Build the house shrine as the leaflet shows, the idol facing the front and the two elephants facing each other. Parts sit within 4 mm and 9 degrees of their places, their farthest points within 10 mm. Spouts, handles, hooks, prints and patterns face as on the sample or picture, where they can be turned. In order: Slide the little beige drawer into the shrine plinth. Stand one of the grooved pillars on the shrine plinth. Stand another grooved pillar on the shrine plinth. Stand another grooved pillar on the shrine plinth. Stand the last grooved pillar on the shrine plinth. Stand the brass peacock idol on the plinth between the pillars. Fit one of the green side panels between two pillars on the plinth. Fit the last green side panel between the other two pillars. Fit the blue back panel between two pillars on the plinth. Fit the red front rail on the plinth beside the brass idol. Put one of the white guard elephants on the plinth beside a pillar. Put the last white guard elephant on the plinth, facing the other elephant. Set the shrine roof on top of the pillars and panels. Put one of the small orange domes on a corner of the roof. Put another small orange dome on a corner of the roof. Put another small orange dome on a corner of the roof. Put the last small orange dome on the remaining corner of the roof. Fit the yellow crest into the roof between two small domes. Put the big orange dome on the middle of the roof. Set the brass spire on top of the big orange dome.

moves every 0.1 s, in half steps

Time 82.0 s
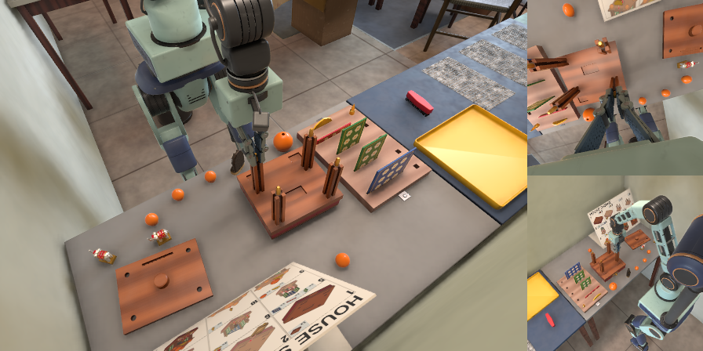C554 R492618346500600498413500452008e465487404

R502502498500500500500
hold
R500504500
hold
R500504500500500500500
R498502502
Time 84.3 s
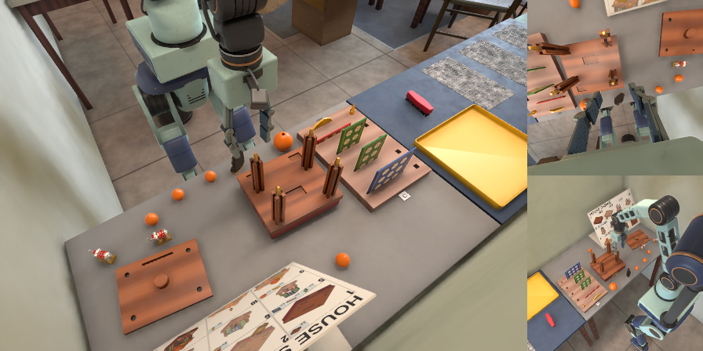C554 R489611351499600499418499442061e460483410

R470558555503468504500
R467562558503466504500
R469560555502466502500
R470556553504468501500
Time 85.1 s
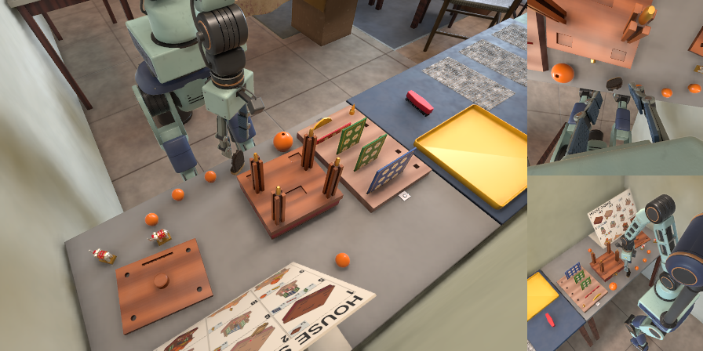C554 R479633371496600502447500415061e462486404

R497516505500498500500
R500508500
hold
R500500500
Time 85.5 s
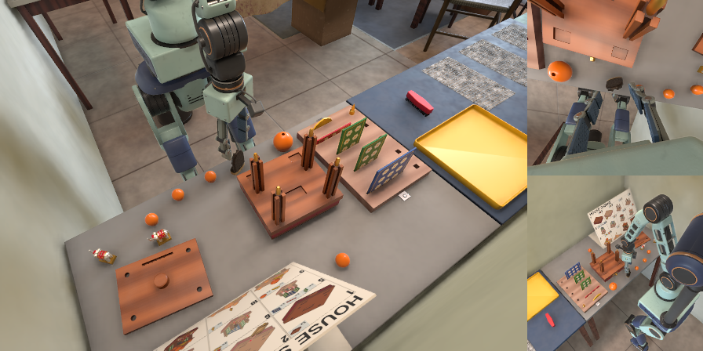C554 R478636372496600502449499414061e463487403

hold
R500502500
R500514500500502500500
R500530500502504500500
R502544500502504500500
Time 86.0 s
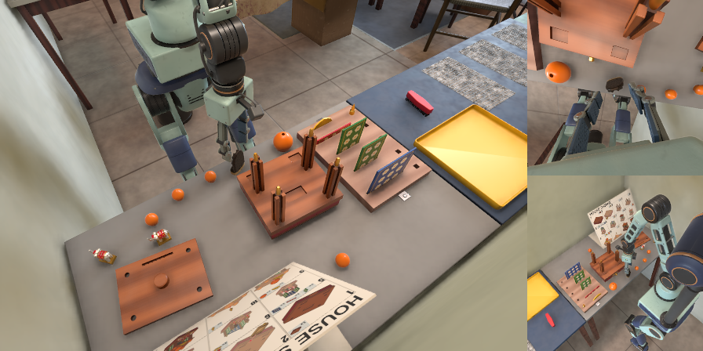C554 R478639372496600503448500415061e465488400

R502552500
R500548500
R500536500
R500524500
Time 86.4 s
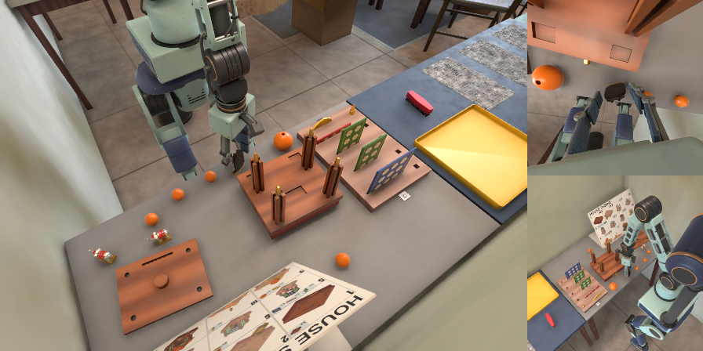C554 R478649372496600503447500415061e470495392

R500514500
R500506500
hold
hold
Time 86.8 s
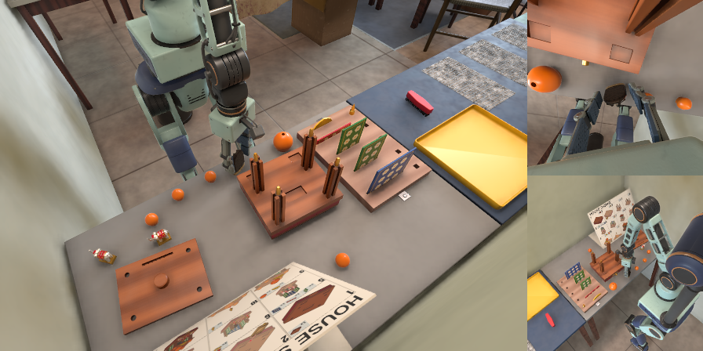C554 R478651372496600503447500415061e470497391

R500500500500500500460
R500500500500500500460
R500500500500500500460
R500500500500500500460
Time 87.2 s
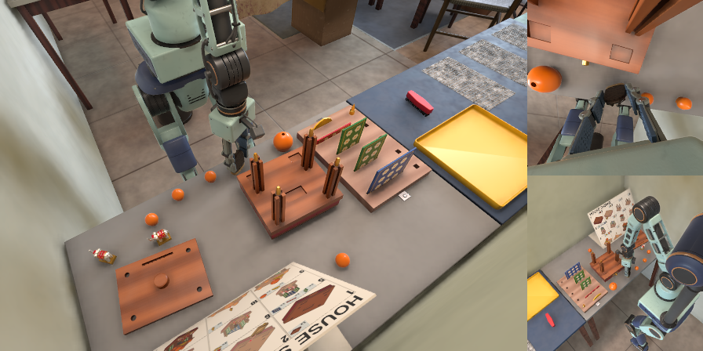C554 R478651372496600503447500415047e470497391

R500500500500500500490
R500500500500500500490
R500500500500500500490
hold
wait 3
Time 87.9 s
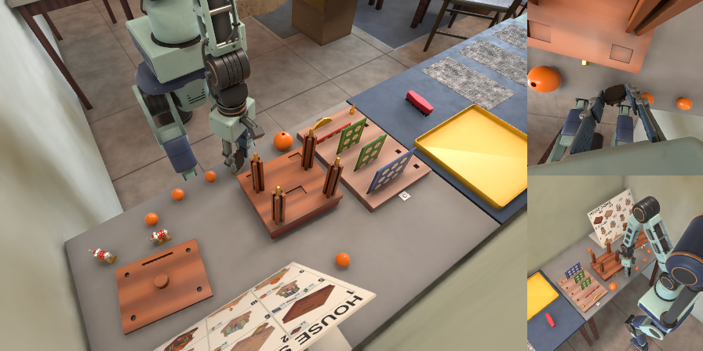C554 R478651372496600503447500415046e470497391

R500490500
R500478500
R504464501498504500500
R510452498498508500500
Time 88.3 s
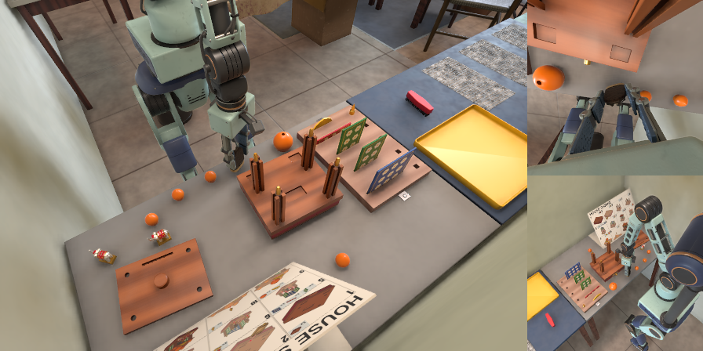C554 R478647372496600502446500416046e469493394

R524444495496516499500
R533444493494524499500
R534456495492524500500
R528474496494518499500
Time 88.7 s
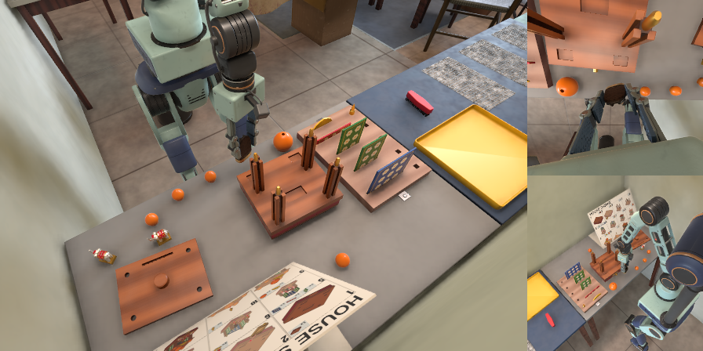C554 R484636371497600498434496425046e468487406

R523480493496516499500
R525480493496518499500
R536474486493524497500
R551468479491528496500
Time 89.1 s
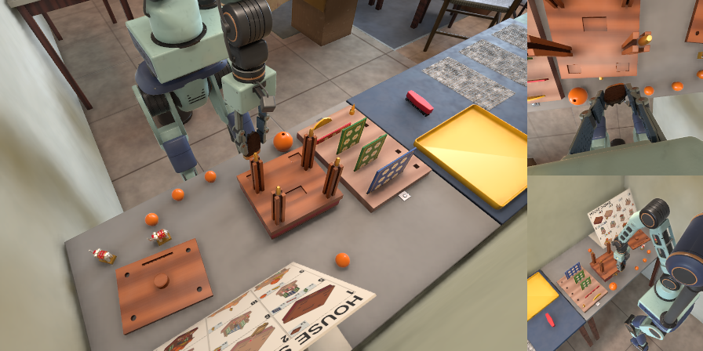C554 R491631369497600495424495435046e470485411

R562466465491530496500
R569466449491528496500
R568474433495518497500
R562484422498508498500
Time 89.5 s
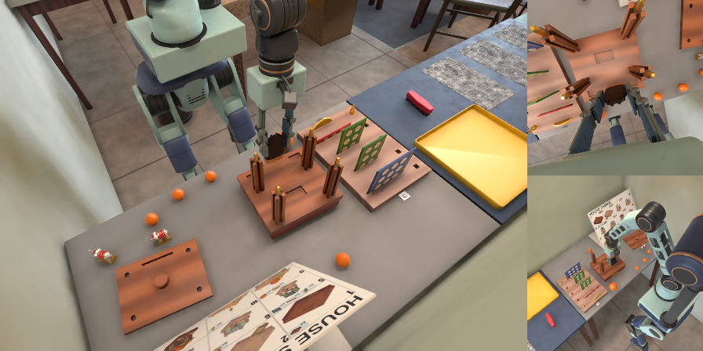C554 R505624358498599490413493451046e475487412

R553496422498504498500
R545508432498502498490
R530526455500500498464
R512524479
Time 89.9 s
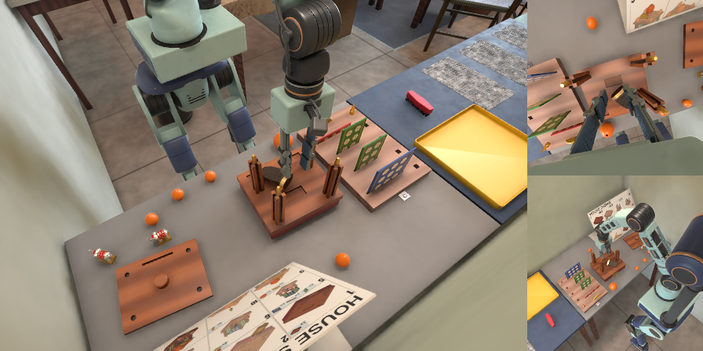C554 R514626344498599490412494453036e482494404

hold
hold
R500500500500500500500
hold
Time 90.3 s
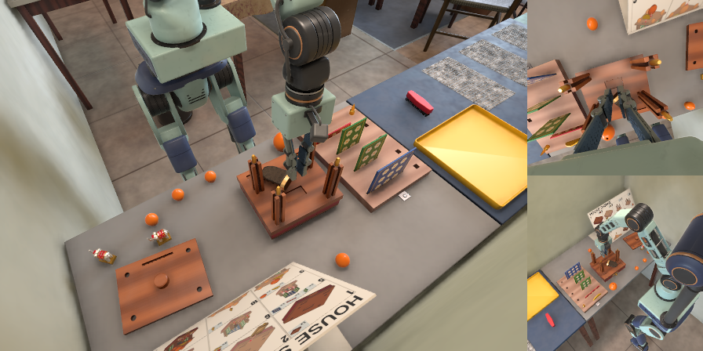C554 R514627343499599490412494453007e482495403

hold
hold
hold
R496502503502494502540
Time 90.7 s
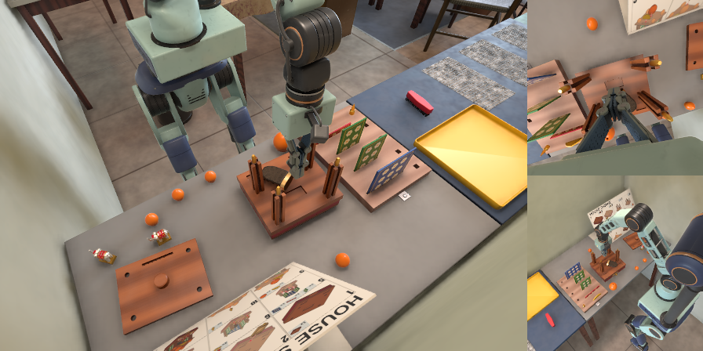C554 R514627343499599490412494453000e482495403

R491502508505486503540
R486506513507476505540
R481510518509468506540
R480512520511466506535
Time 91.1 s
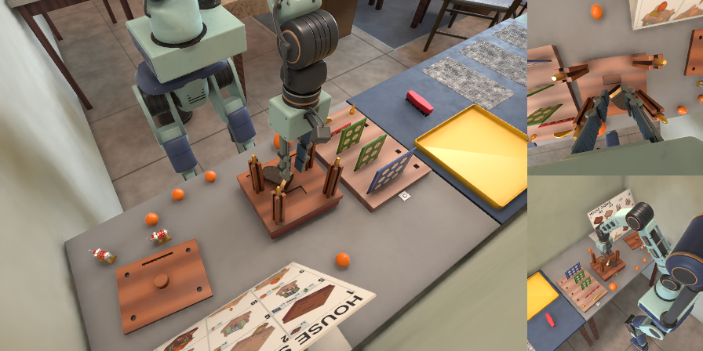C554 R512628346497600494421494439038e480495401

R480512520511464506500
R480512520511464504500
R482514520511466504500
R485514515509472502500
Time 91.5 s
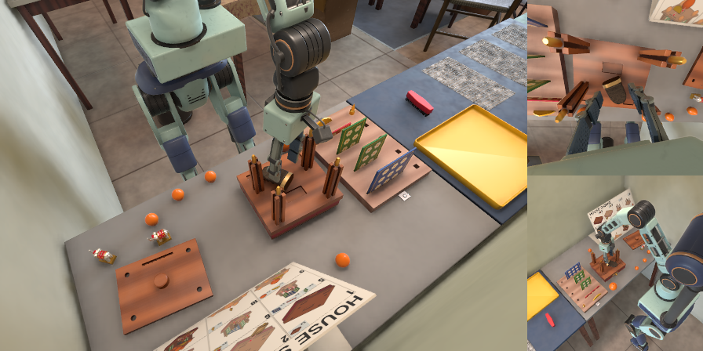C554 R507631350494600501440497420059e478496397

R488516513509480502500
R491518508504488501500
R496516503
R500510500
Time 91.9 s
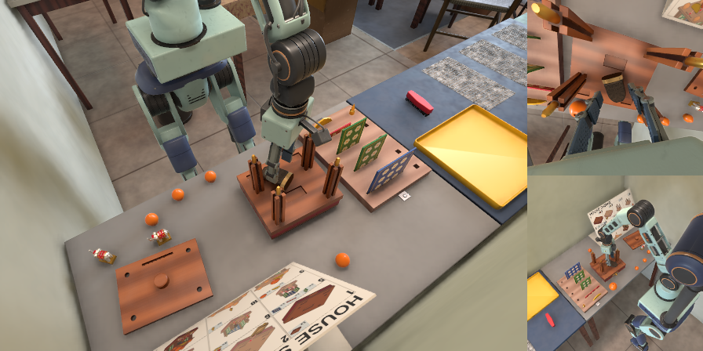C554 R506635352493600504449500414059e478497395

hold
R500500500
hold
R500502500
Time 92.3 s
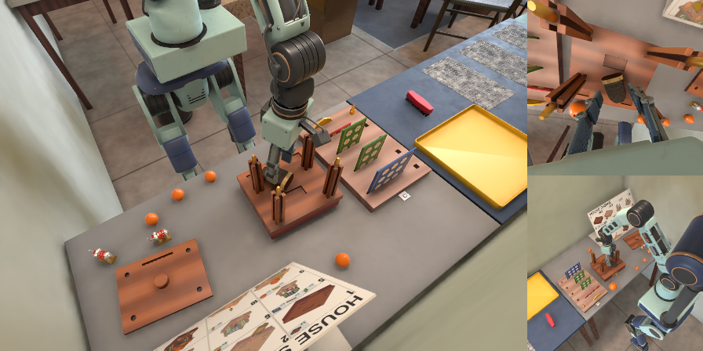C554 R506635352493600504448499414059e478497395

R500514500
R500526500500500502500
R500534500
R500534500
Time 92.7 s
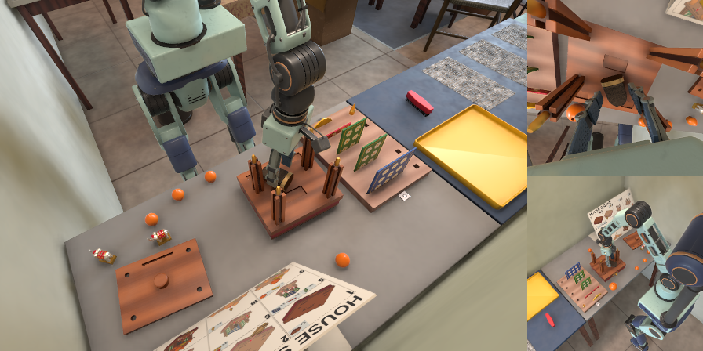C554 R506640352492600504448499414059e480500392

R500526500
R500516500
hold
hold
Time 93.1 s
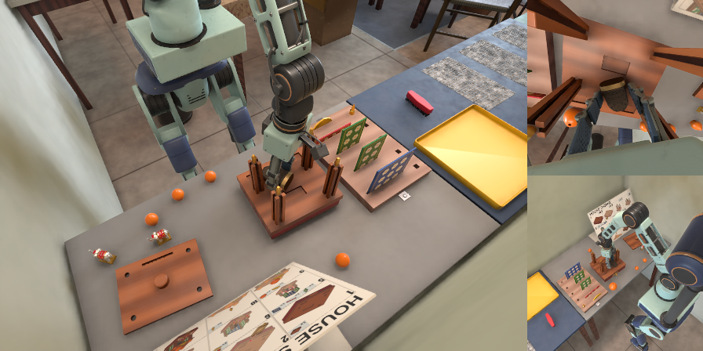C554 R506644352492600504448499414059e482503391

R500500500500502500460
R500500500500502500460
R500500500500500500460
R500500500500500500460
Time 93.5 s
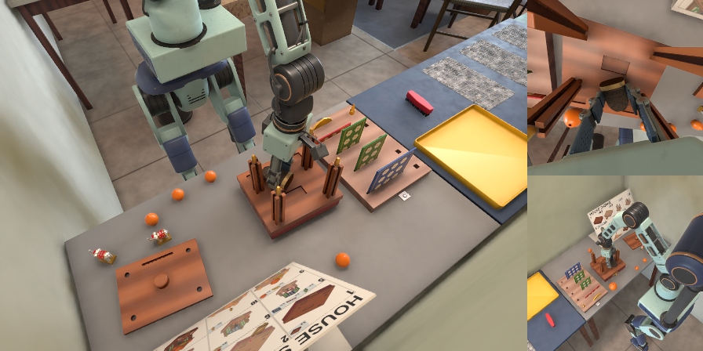C554 R506644352492600504448499415047e482503391

R500500500500500500490
R500500500500500500490
R500500500500500500490
hold
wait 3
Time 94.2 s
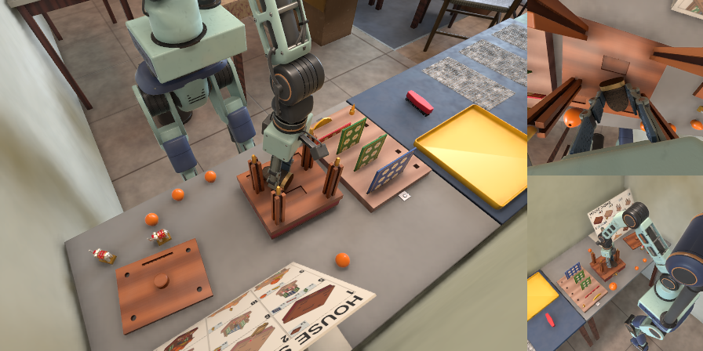C554 R506644352492600504448499415046e482503391

R500486500
R500472500
R498464502
R497462507
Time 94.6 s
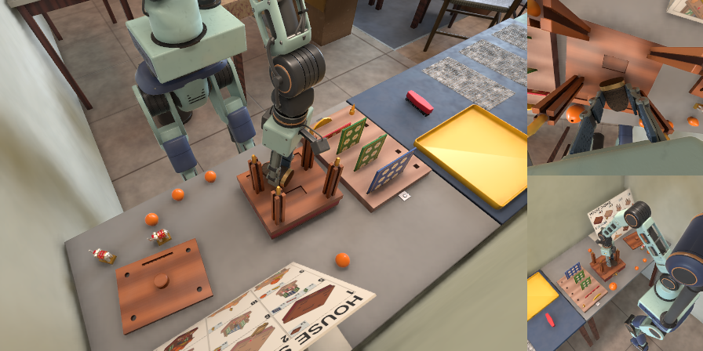C554 R506640352492600504448499415046e480500393

R490462520
R481462535
R477476539
R479492537
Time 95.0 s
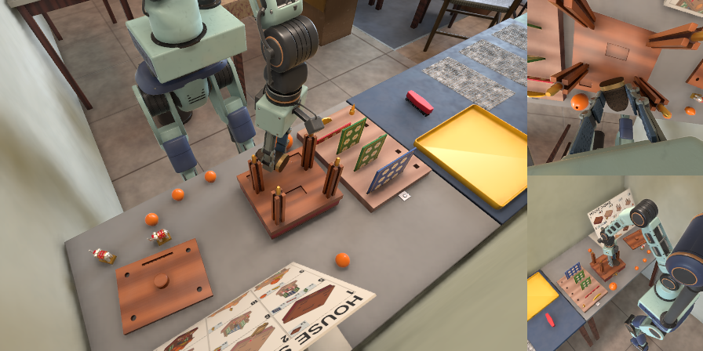C554 R502632359492600504448499415046e475493399

R479502537
R473504538500496500500
R455508540500488500500
R440514535502480500500
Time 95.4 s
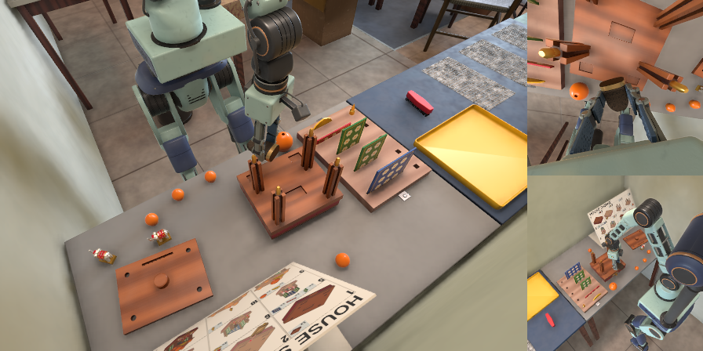C554 R496633367492600503451499413046e472490403

R437516511502474500500
R438516486502468500500
R444514467502464502500
R448514456500464502500
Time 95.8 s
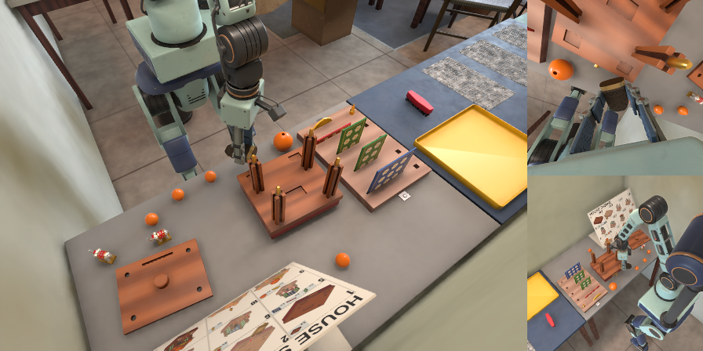C554 R482637366492600503473500404046e466489399

R452514447500464500500
R454514444500464500500
R455516442500462500500
R458524445498464500500
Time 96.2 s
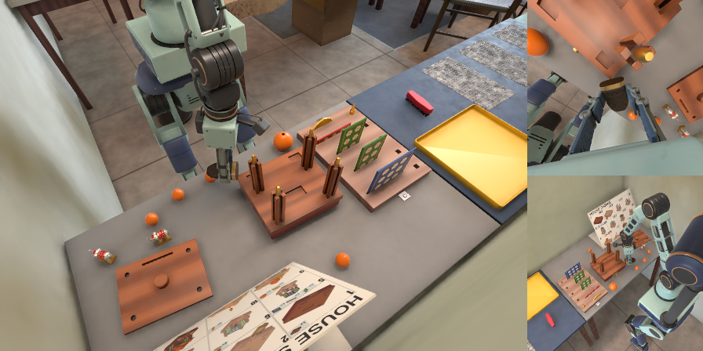C554 R473640356491600501497501400046e460493391

R465538458498472500500
R478550472498482502500
R489552486
R497544495
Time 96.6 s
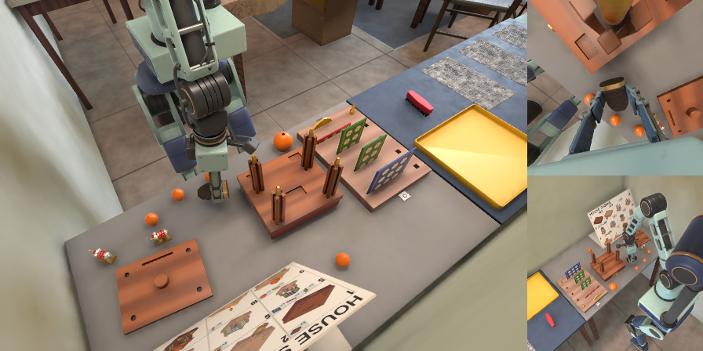C554 R467650347490600499515500401046e460500382

R500532500
R500520502
R500508502
R500502500
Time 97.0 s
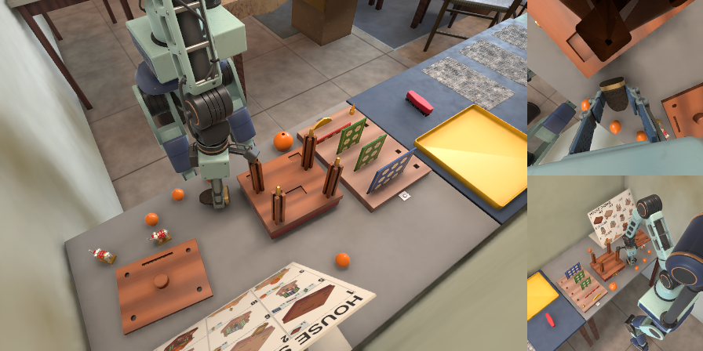C554 R467655347490600498515500401046e462504379

hold
hold
hold
R500504500500498498500
R500508500
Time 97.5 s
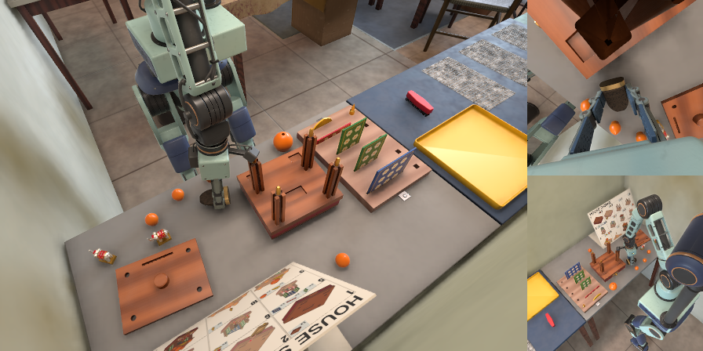C554 R467656347491600498516500401046e462504378

R500510500
R500510500
R500508500
R500500500
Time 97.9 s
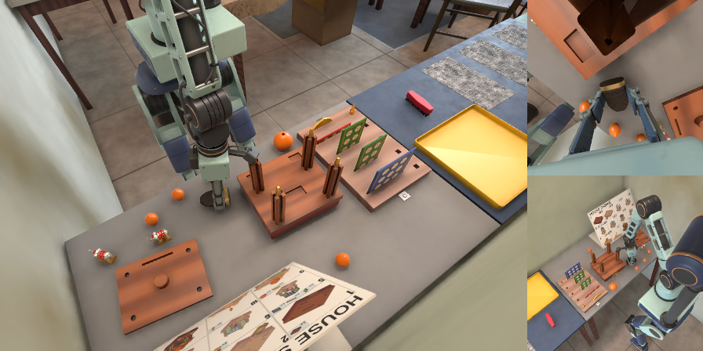C554 R467657347491600498516499401046e462505377

hold
hold
hold
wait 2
R500500500500500500510
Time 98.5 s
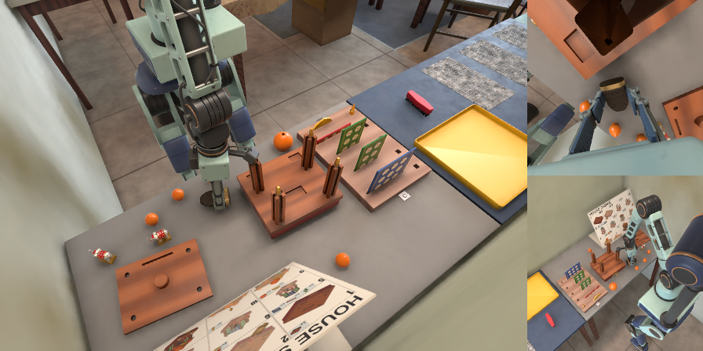C554 R466657347491600498516500401046e462505378

hold
hold
hold
hold
hold
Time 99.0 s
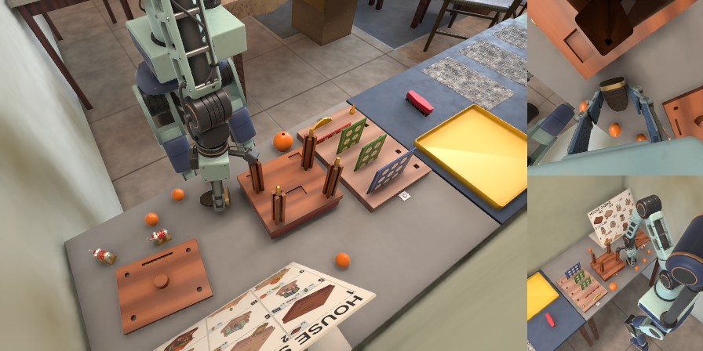C554 R466657347491600498516500401056e462505377

R500484500
R500470500
R498464502
R500466500502500498500
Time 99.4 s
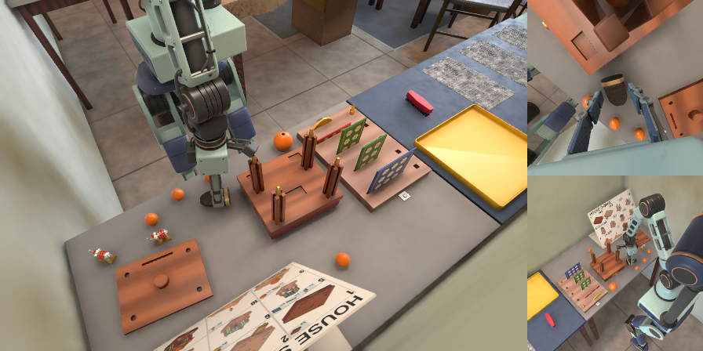C554 R466651347491600498516500401056e460501381

R498468500502500491500
R496474499503500483500
R494484499506500470500e398494492
R492496500508500460500e368510482
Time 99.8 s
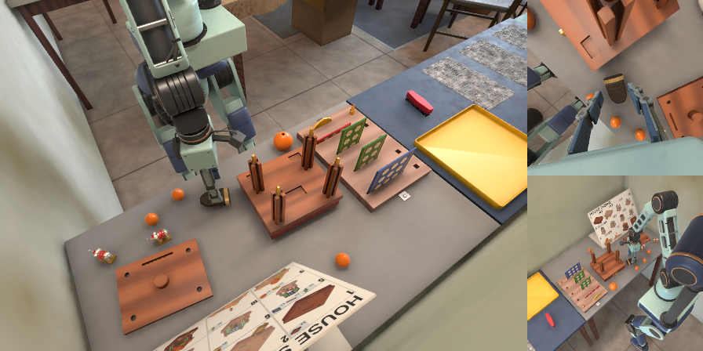C554 R465646347507600501516500401056e446498382

R489502498509500453500e347526480
R489502498508500449500e336544485
R491502496508500449500e340558494
R491502496509500445500e333580502
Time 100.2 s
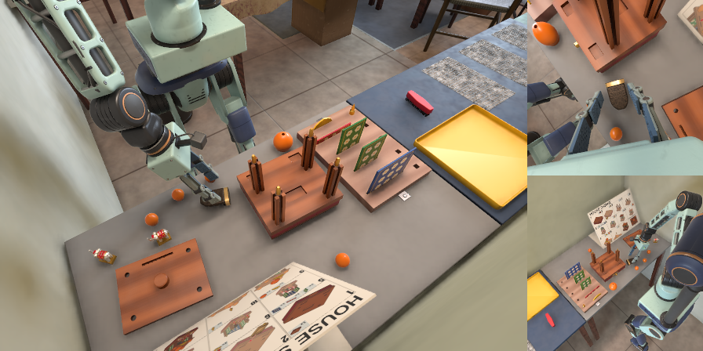C554 R463647347541591507516500401056e414505379

R489502496510500439500
R487502497509500443500
R491506496505500456500
R496512499503500473500
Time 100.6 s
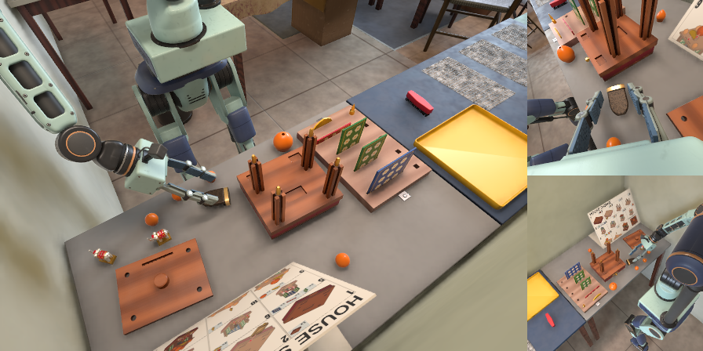C554 R461647346571570511516499401056e384527382

R498516500502500487500
R500514500
hold
hold
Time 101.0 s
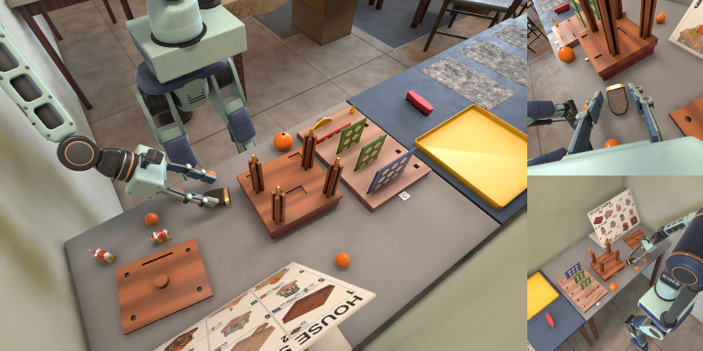C554 R460650346573567511516499401056e380533382

R500502500
R500514500500502502500
R500526500500504502500
R500532500
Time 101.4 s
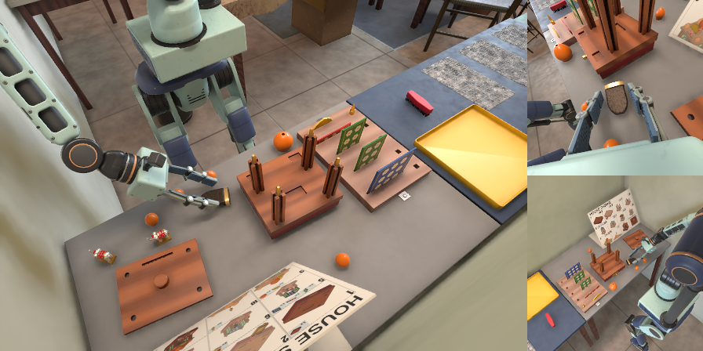C554 R461653346573568510515499401056e380534382

R498534502
R498526500
R500516500
R500508500
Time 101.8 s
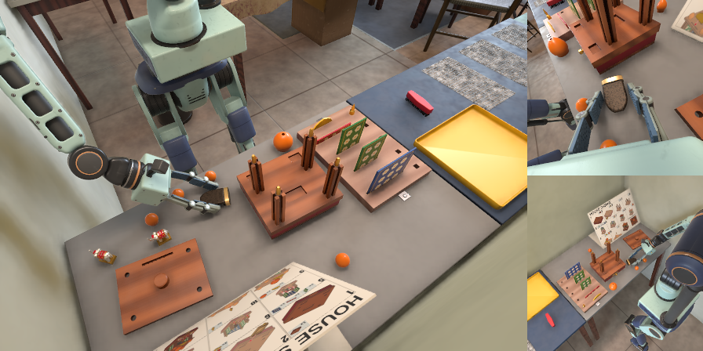C554 R460658346573568510515499401056e380539380

hold
hold
R502498500500500500460
R502500500500500500460
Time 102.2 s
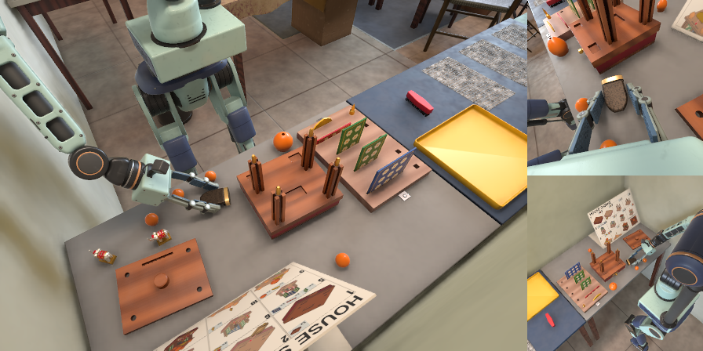C554 R460658346573568510515499401053e380539380

R500500500500500500460
R500500500500500500490
R500500500500500500490
R500500500500500500490
